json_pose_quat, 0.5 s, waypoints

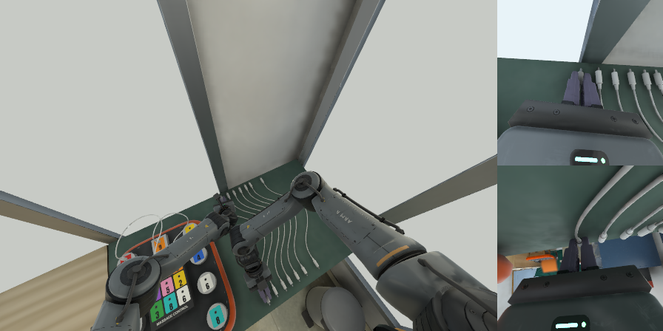R 153 -72 848, -72 -1 -69, 1 -100 0, 10. L 603 -74 848, 76 -10 -64, -14 -99 0, 10. Base. Camera 224 -33 1671, 51 -27 -82, -46 -89 0
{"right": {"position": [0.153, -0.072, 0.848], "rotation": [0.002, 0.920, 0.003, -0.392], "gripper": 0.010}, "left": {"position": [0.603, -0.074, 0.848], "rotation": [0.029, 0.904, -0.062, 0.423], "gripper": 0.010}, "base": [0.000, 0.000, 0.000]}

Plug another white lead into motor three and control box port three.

{"right": {"position": [0.159, -0.072, 0.912], "rotation": [-0.002, 0.921, 0.004, -0.389], "gripper": 0.000}, "left": {"position": [0.599, -0.070, 0.912], "rotation": [0.032, 0.906, -0.053, 0.420], "gripper": 0.000}}
